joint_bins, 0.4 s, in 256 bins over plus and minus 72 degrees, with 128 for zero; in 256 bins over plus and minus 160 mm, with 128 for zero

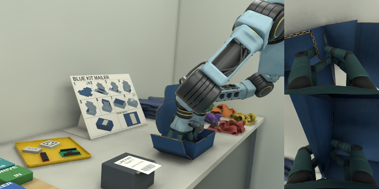R joints 33 17 -73 90 18 -87 -33, 420 -58 19, 28 -16 -95, -15 97 -21, 2, tips 19 -15 128, 19 3 123, -19 0 128, -19 -18 130. L joints 21 42 -61 112 32 -81 -37, 361 156 30, 13 0 -99, 11 99 2, 0, tips 17 -12 120, 19 -25 132, -19 -6 126, -19 8 127. Torso joints 791. Base. Camera -199 1068 392, 63 -76 -15, -76 -64 6

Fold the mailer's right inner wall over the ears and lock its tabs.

120 142 123 148 104 144 144 0 128 120 133 128 140 136 128 138 139 128 118 138 128 128 128 128 128 128 128 0 128 128 128 128 128 128 128 128 128 128 128 128 128 128 128 128
